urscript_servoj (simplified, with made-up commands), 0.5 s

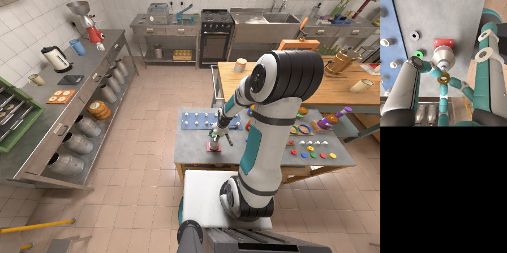R joints -2 25 131 1 24 -127, 445 14 159, 0 0 -100, -62 79 0, 22, tips 0 -19 132, 103 -33 138, 12 16 132, -11 15 132, -102 -33 138. Torso joints 805. Base. Camera 13 189 929, 55 2 -83, 3 -100 0
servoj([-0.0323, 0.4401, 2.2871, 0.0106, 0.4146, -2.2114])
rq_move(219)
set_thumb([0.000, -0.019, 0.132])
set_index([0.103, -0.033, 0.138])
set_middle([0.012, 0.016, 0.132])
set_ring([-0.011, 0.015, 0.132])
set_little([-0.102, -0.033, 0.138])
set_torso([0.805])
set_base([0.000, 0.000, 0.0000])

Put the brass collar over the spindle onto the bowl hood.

servoj([-0.0345, 0.4885, 2.2779, 0.0108, 0.3755, -2.2098])
rq_move(243)
set_thumb([0.000, -0.016, 0.130])
set_middle([0.010, 0.015, 0.131])
set_ring([-0.009, 0.013, 0.131])
set_base([0.000, 0.000, -0.0003])
